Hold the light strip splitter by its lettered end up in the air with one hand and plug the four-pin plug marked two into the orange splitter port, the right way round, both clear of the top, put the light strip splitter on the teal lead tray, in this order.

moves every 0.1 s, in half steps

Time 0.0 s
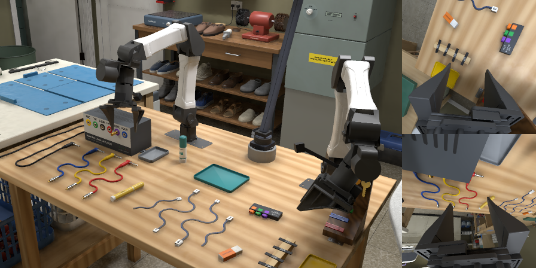C524 R438656598497591460599498488075 L565659493453588490545534582075

hold
R503500489502504499500 L495488497503500497500
R505500469501510497500 L487470494508502493500
R518498439504522494500 L473448496515504487500
R535492407506534492497 L454428500520506479500
R551488378508548491500 L443434519526506470500
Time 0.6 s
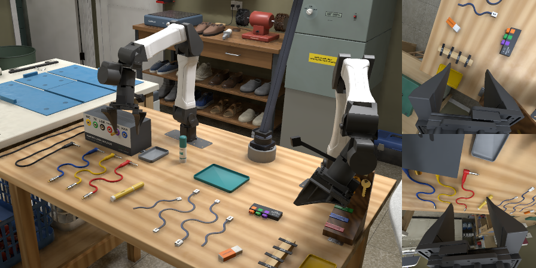C524 R442656592498593462599495484072 L560652491455589493549531581075

R565484363508558491494 L441458546530502463496
R575488360510568492500 L451494570534498455500
R580496365512574492494 L467530586534492449500
R585506374515578495500 L481548584526488450500
R591516384516578497494 L489548571510484455495
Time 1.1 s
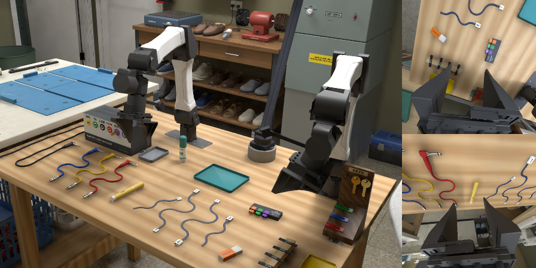C524 R456655569493594467591492459054 L550650502473596507557511582066

R594528394517578501500 L500552557497482459500
R594540400518578503494 L510560551491482461500
R594552402515578508500 L521560546486482463500
R595566404513578513500 L526558536479484469500
R594578407507576517500 L532564527478486471500
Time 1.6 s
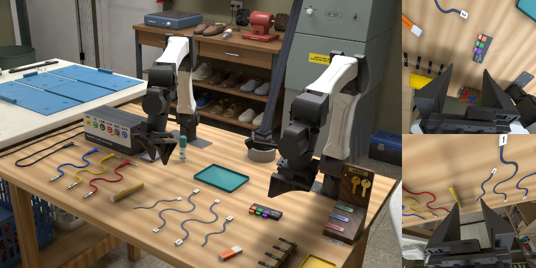C524 R473662551483596479573497431048 L551660513492600505554500584066

R594588407502572518500 L537574524476490472497
R580592422497564518500 L540578519477494476497
R561590442495554516500 L540578514479502480500
R539574464495542512500 L532564507481504485500
R517550474 L520544498
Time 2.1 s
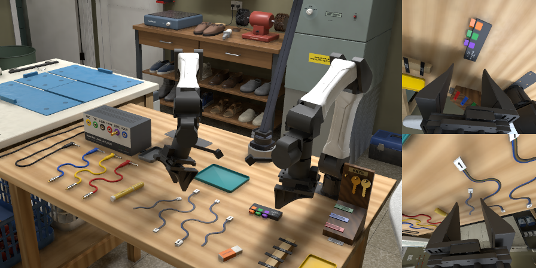C524 R487676541472595487552503415048 L558672519507600499554497584063

hold
R496520487496514506500
R493518492497510505500
hold
hold
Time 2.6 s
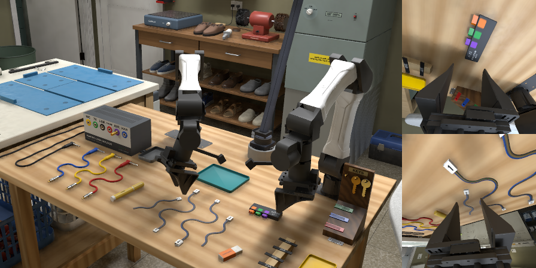C524 R487676539470594485547501411048 L558674517507600495554500584063

hold
hold
R496520499503504501496 L501502502
R490530503503512497500 L499512504497506499500
R485542505504518492500 L497524509500512494500
R483554507504520492500 L491534518500520494500
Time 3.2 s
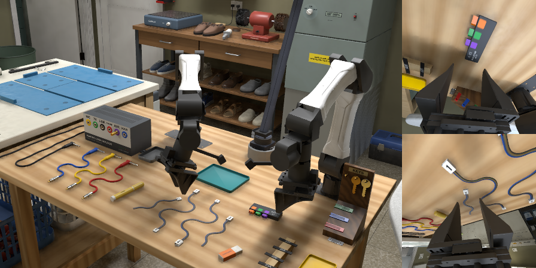C524 R486676539470594485545500411044 L558674518507600495555501583063

R485564507 L488542523499524492500
R488560508 L488550523499524492500
R497548503504510494500 L492550520
L495546510
L497544503
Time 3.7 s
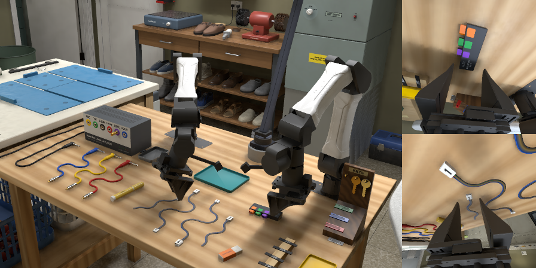C524 R484682540471595489539501408044 L556680521510599494563498578063

R502522499 L497540499497506499500
R501522502 L499536498
hold
hold
hold
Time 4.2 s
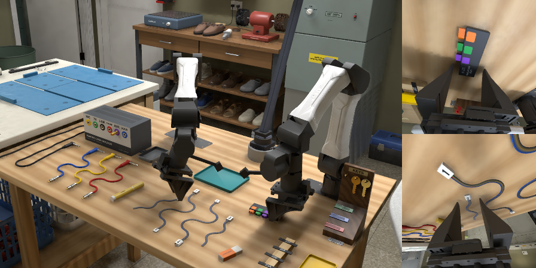C524 R484682539471595488538500408044 L556684521509599494564499577063

hold
hold
hold
hold
R495530504504504501481 L505510503501504496460
R491536505505506503500 L503510503501504496460
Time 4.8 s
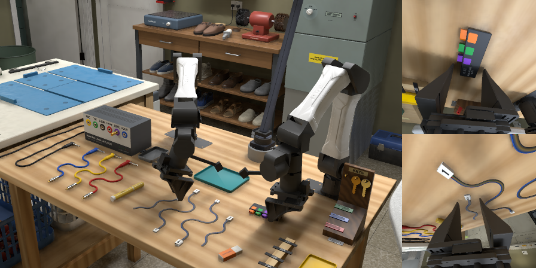C524 R484682539471595488538500408037 L555684521508599493564500577054

L503510503499504496460
L503504503499504498466
L500480506500510500500
L496452514499516503500
R491524505 L494438527499530504500
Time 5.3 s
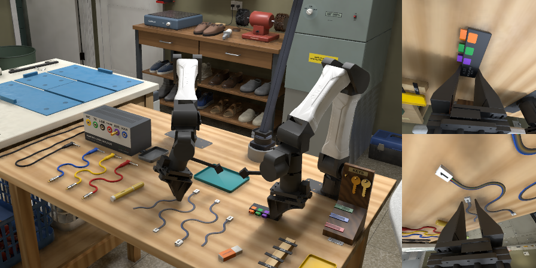C524 R484684539471595489537500407025 L555684521509599493565499576033

L492430540502542506500
L495438550502552506500
L506456559504558501500
L515474565505562496500
L516480562505564496500
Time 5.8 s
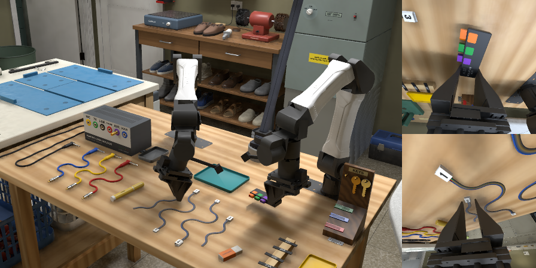C524 R484684539471595488537500407025 L555676527506600492580500560033

L514484556504566499500
L513488553503566501500
L512494551501566504500
L512498551501566504500
L516502549501566502500
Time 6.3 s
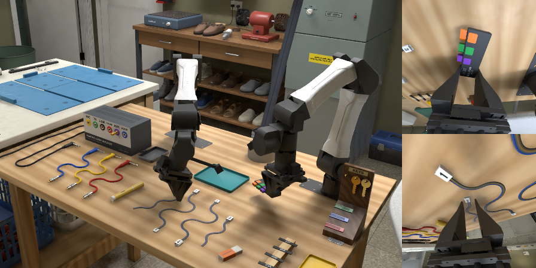C524 R484684539471595488537500407025 L556674535502599490595501531033

L515504548501566502500
L514508544501566504500
L514512542499566504500
L515518541499566504500
L515526539499564504500
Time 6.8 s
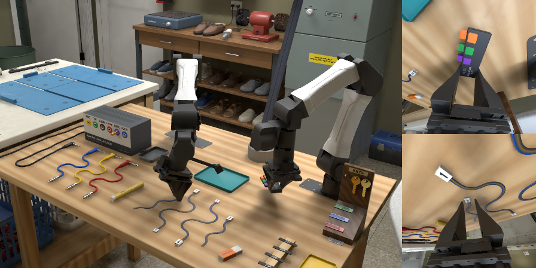C524 R484684539471595488537500407025 L558675542500599490600500498033

L516542535500558500500
L515556527501548497500
L510554518
L504548511502524499500
L498540507
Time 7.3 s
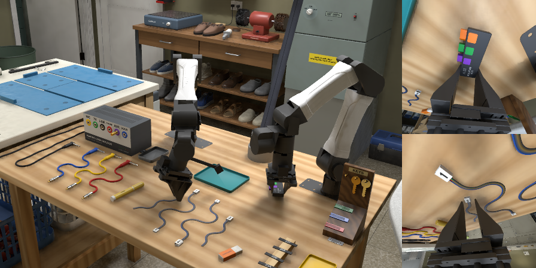C524 R484684539471595488537500407025 L562682546500600490597498474033

L495532504503510503529
hold
hold
hold
hold
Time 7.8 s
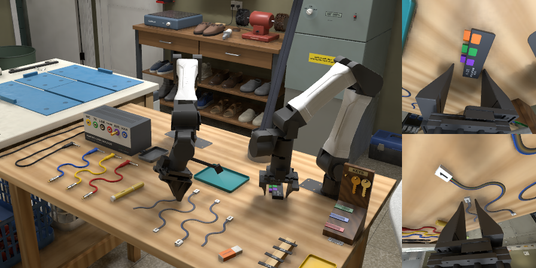C524 R484684539471595488537500407025 L560684546496600491596501471062

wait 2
L509506501508502493500
L508498499516500491500
L506490500527500487500
L506482500539500483500
L505478503546502481500
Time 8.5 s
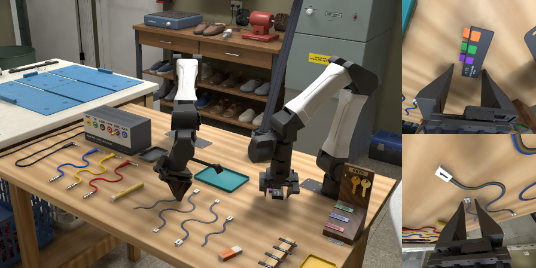C524 R484684539471595489537500407025 L561684546502600500596498473062

L500474506553506481500
L499476509558506483500
L502480512562508484500
L504482513563506486500
L504480513561504488500
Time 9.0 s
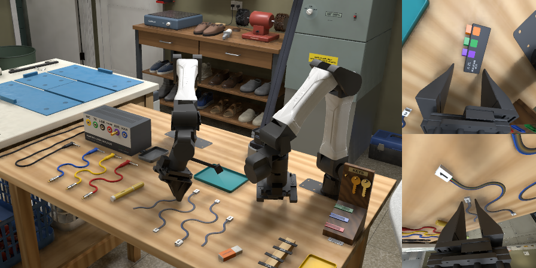C524 R484684539471595489537500407025 L561682545512596527596496472062

L502480512556502492500
L502480512549500497500
L499482511538500500500
hold
hold
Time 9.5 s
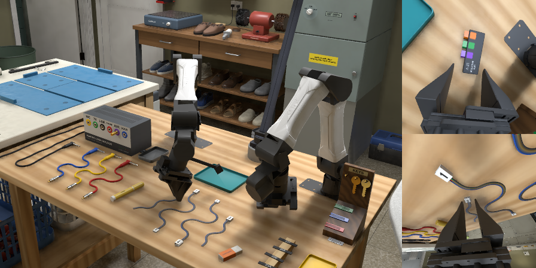C524 R484684539471595489537500407025 L561681546515587546596498472062

L497488505
hold
hold
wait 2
R490528508505500503500 L501504504511498501500
R490532508506498504500 L506514506518496503500
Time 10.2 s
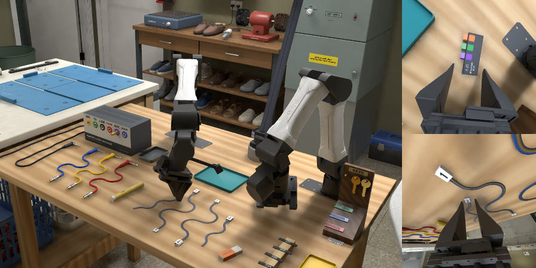C524 R484684539471595488537500407025 L561680546514586549596500471062

L509520508525496505500
R489532510 L511522507527494506500
L509518508523496507500
hold
hold
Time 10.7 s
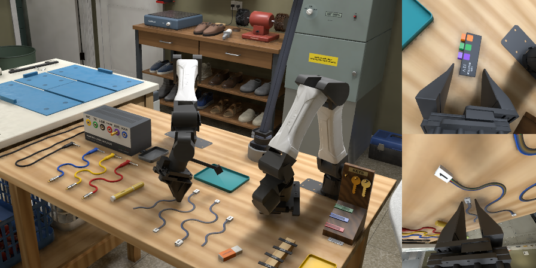C524 R484684539471595488538500407025 L563682547512581558597503474062

L499506504508500506500
hold
hold
hold
R489508510503498503500 L499506504504498501460
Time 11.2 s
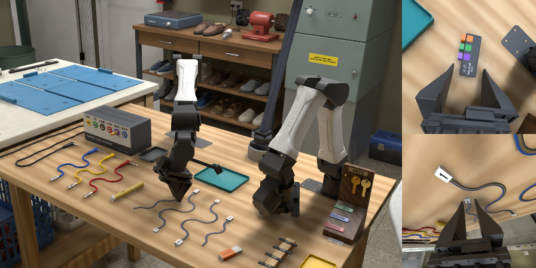C524 R484684539471595488538500407025 L563682547512580559596505474062

R489490510501498504500 L497504505503498501460
R488482508499498503500 L497504505503498501460
R487480506 L497504505503498501463
R489480506
R489484506
R489504506501500504500
R489524504505500503500
R487530506
R487532506
R487532506
hold
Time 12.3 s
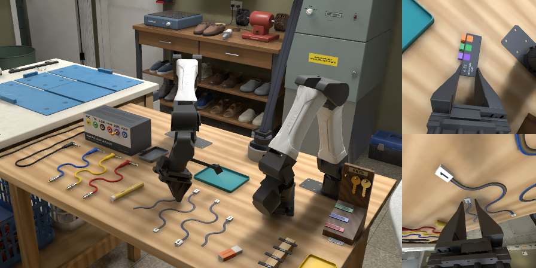C524 R484684539471595488539500408025 L563682547512580559596505474033

hold
hold
hold
hold
hold
R489528506505500503475
R490526508
R490524509
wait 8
R482502508509500503500 L501488502500504500500
R472476503 L504470501498510501500
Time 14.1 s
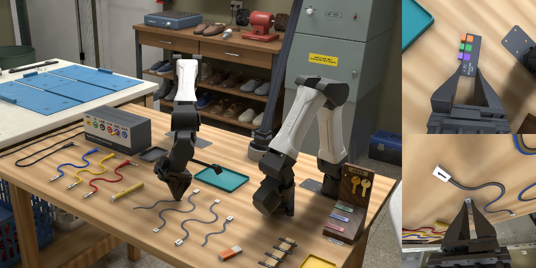C524 R484684538471595487539499408011 L563682547512580559596505474033

R461436498509496503500 L513452502496520501500
R450398489507492502500 L520438504494532502500
R450372487503486501500 L527430504493544504500
R454366494500482500500 L533432506493554504500
R466368507497476499500 L540442508494560502500
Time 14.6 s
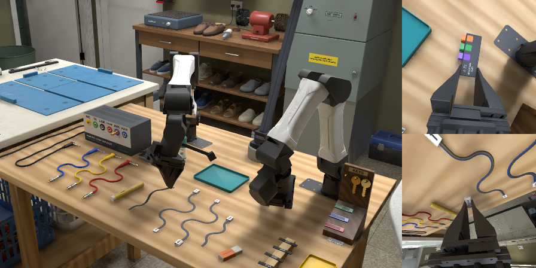C524 R477668533470594483541497409011 L564676548517582555592506461033

R480372517495472497500 L544452505494564502500
R488384516492470496500 L542460501495566504500
R494390513489468497500 L539464496496566506500
R494392506485468499500 L535468491496566506500
R492398502482468502500 L529470486496566506500
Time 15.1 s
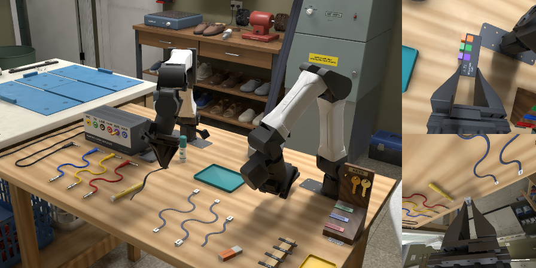C524 R474653534473593476552494415011 L569671549532584545575507434033

R492404494480468502500 L526474483496568508500
R494410487478466503500 L532474477495572504500
R495416485477466505500 L538474469494578502500
R496418487477466505500 L544474461492582501500
R498420486477466507500 L548474453489586497500
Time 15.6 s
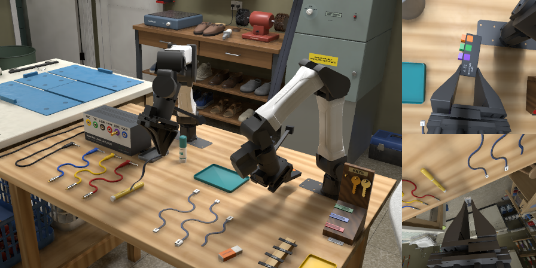C524 R473643532476591466565488425011 L567670551533586538556514419033

R499418484475466508500 L554476447487590494500
R503418478473464509500 L547474457491584490500
R510420478473462509500 L535474466493580492500
R512424479473462509500 L528476464494580494500
R514426479473462509500 L523480461492578494500
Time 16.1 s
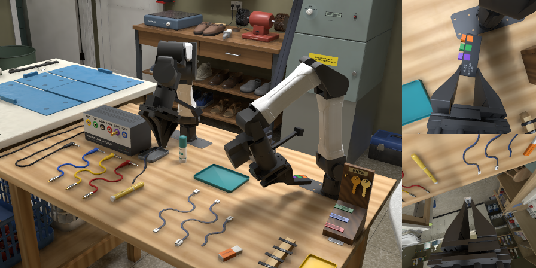C524 R474637530480587456577486437011 L570670546542589517520510402033

R514426479474462511500 L510482461493576498500
R514426479474462511500 L503482463495572497500
R514426479473462513500 L491484467496570501500
R516428478473464513500 L484486471497566503500
R515436482476470510500 L484486476497554503500
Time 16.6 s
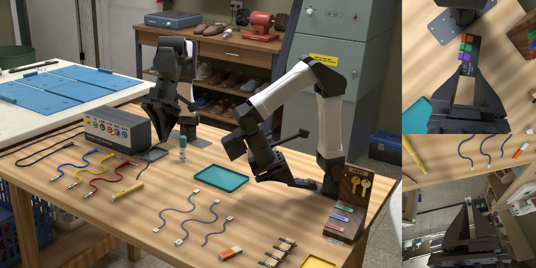C524 R475631528484583447587486452011 L570669542546589499484508402033

L488486481
hold
hold
hold
R513468494489486504500 L486490490497522503500
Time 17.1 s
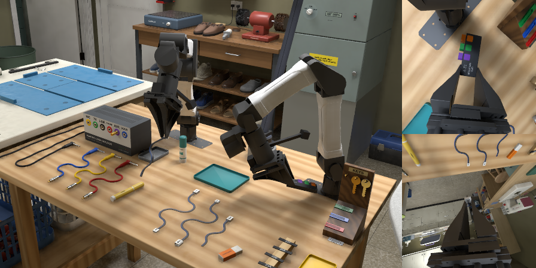C524 R476629527487581442590486460011 L569669540546589493470508405033

R516468491487478506500 L477494487498536501500
R522464489484470509500 L470496485498550501500
R527460485483466512500 L461498483497560499500
R530458484481462512500 L454500481498564501500
R532458483482460514500 L448500481496568501500
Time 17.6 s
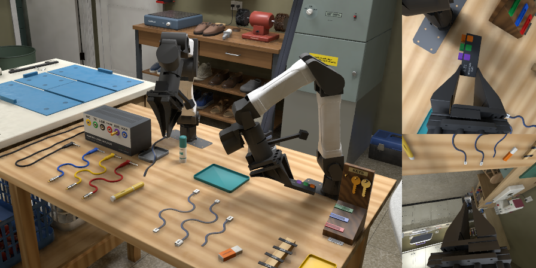C524 R478627525490578439595488470011 L567668539544588484451508413033

R534462483482460514500 L441502481496568501500
R534466483482458514500 L435502481496568501500
R536468482483458514500 L432500484494568502500
R537470484484458516500 L427498488494568502500
R539470483484458516500 L424496491494568502500
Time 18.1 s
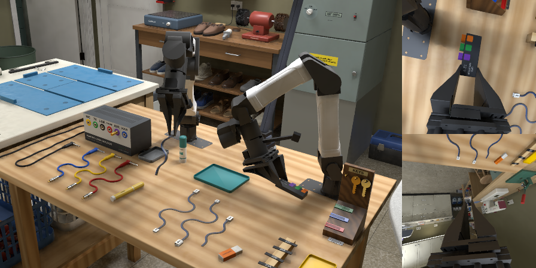C524 R482625523497575434599493488011 L560668538536588469426507434033

R541472485484456516500 L422496494492570502500
R546478485484456516500 L419494497492568501500
R548484486486456515500 L416494500492568501500
R549488488486454515500 L413494503490568501500
R551490488487454517500 L410494508490568501500
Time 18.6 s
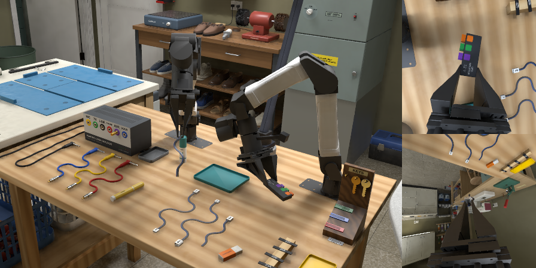C524 R488625521506573431600501509011 L550668538524587457408506462033

R553492489488454516500 L409494511488570502500
R556496492488452516500 L406492516488568502500
R559506494490452516500 L403490519486568502500
R559522495495450516500 L400488522484568503500
R561548499501450516500 L397484527482568502500
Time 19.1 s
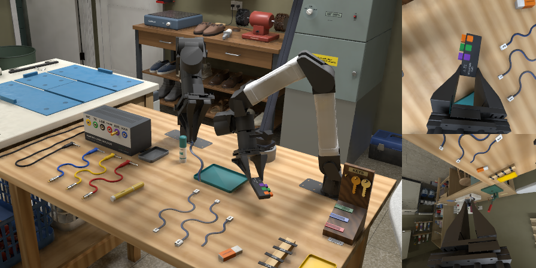C524 R496628519515572433595509531011 L539667541508585449400506494033

R561566501506448517500 L397482531480568502500
R563578507511446515500 L395480534480568502500
R562586516516446516500 L397476538478566503500
R562590522518444515500 L397472540476566504500
R560598531522444516500 L398466542474564504500
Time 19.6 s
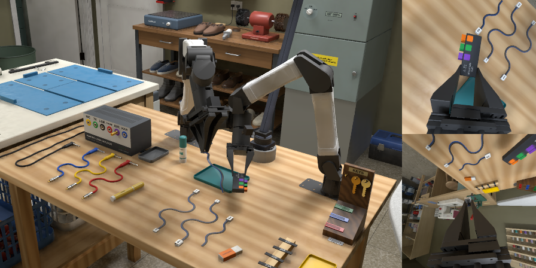C524 R505637521525577441583514553011 L526665546490581443404506526033

R557606540525442517500 L399462545472564503500
R551606548526444517500 L401458545470560504500
R543596553526448515500 L409458542470554504500
R533582550525454513500 L421460536472546503500
R524564541520464510500 L440468528476536504500
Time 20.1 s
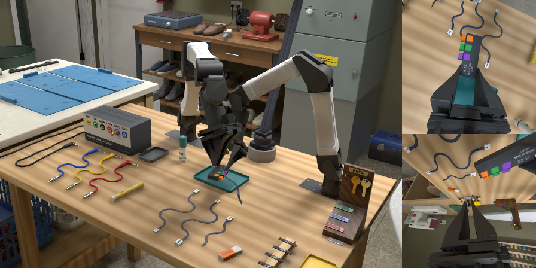C524 R513649526532584456565514575011 L514661553471574439415510552033

L456474519
L468480512486516502500
hold
R507530515511492501500 L481488506
hold
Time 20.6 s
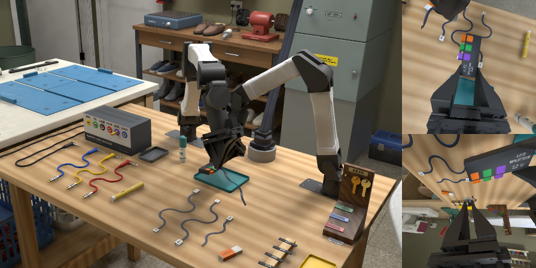C524 R514651529533586461558514580011 L510659554466571438421514559033

hold
R511534513511494501500
R513538513513492500500
R516544516515488501500
R521552520515486501500
R525556526518484503500
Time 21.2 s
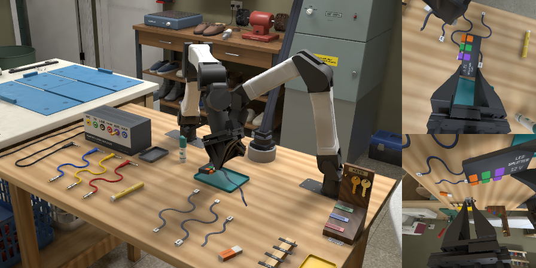C524 R514653529533587464556513582011 L510659554466571438421514559033

R526554527518482503500
R526554529518480503500
R524556530518480503500
R520554529518482503500
R517552528518484503500
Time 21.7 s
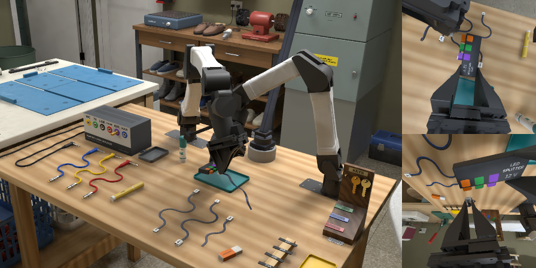C524 R518657531534589470550510586011 L510659554466571438421514559033

hold
hold
hold
hold
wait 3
R498502507501502497500
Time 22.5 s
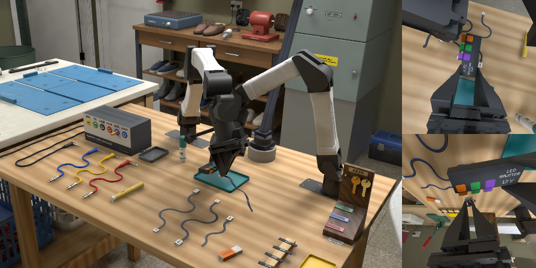C524 R518659533535590473546508588011 L510659554466571438421514559033

R488482502496506493500
R480474504493508492500
R478470503491510492500
R481464500
R486462496487508494500
